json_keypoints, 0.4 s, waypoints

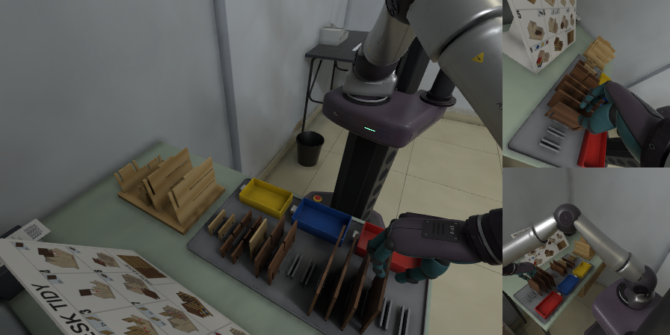R 481 339 152, 2 -6 -100, 34 -94 7, 14, tips 15 32 124, 23 61 125, 7 61 125, -10 40 66, -21 39 60. Base. Camera 767 361 558, -44 -61 -66, -79 61 -5
{"arm": {"points": [478.4, 346.9, 271.6, 474.9, 355.1, 150.7, 486.5, 323.5, 153.0], "thumb": [15.1, 32.4, 124.4], "index": [23.4, 61.1, 125.1], "middle": [6.5, 61.2, 124.8], "ring": [-9.7, 40.3, 66.0], "little": [-20.8, 38.7, 59.6]}, "base": [0.0, 0.0, 0.000]}

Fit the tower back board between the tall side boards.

{"arm": {"points": [479.2, 347.9, 244.5, 476.3, 355.2, 123.6, 487.9, 323.6, 126.1], "thumb": [15.3, 32.4, 124.4], "middle": [6.5, 61.3, 124.8], "ring": [-9.8, 40.6, 66.0], "little": [-21.3, 38.7, 59.7]}}
